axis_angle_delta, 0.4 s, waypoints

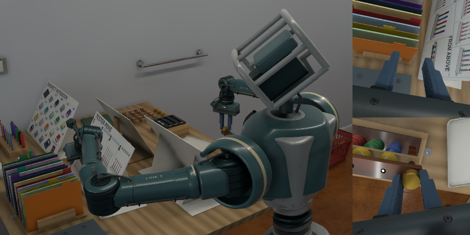R 555 -501 181, -1 1 -100, 99 14 -1, 25. L 651 243 290, 68 -23 -70, -31 -95 1, 35. Base. Camera -472 1038 994, 60 -70 -38, -76 -65 -1

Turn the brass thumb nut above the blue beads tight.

right position: 0.0 0.0 0.1; rotation: -0.01 0.01 -1.00 51.3; gripper: 2.2
left position: 0.0 0.0 0.1; rotation: -0.21 0.46 -0.87 0.4
base: 0.0 0.0 0.0
